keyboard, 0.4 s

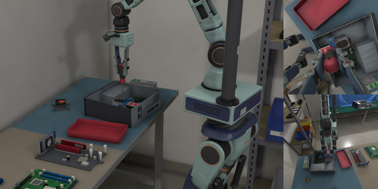R -90 678 1928, 0 100 0, -78 0 63, 29. Base. Camera 945, 0 38 92, 100 0 0

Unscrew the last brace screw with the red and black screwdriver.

> a6 f6 s2 q1 x9
